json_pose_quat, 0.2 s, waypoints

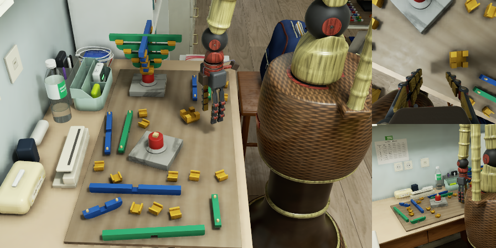R 362 -30 91, 0 0 -100, 43 -90 0, 68. Camera 493 1158 955, -3 -79 -61, -100 4 0
{"arm": {"position": [0.362, -0.030, 0.091], "rotation": [0.001, 0.976, 0.219, 0.002], "gripper": 0.068}}

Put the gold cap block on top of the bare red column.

{"arm": {"position": [0.363, -0.031, 0.092]}}
